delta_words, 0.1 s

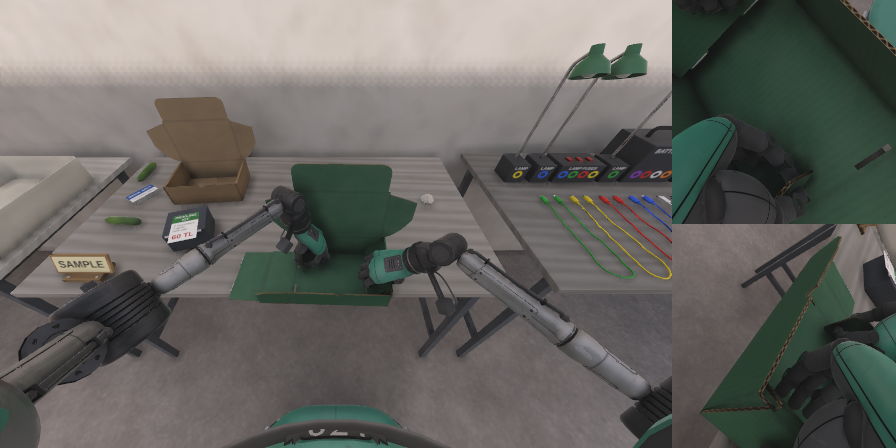R 116 548 319, 4 95 30, -100 5 -2, 39, tips 15 20 124, 21 76 125, 4 73 124, -13 71 122, -28 73 109. L -99 559 395, -45 89 7, -89 -45 2, 20, tips 23 -44 123, 24 -60 123, 5 -98 125, -12 -105 122, -28 -103 103. Base. Head 0 43. Camera 1377, 0 72 70, 100 0 0

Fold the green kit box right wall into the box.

R right 3 down 11 away 3 ccw 1 close 17t502520496i500489499m500493499r500497500l500498500 L left 5 down 13 near 2 tipnear 2 tipleft 4 close 17t499472484i497518493m507499502r499497498l500500500 B500500500
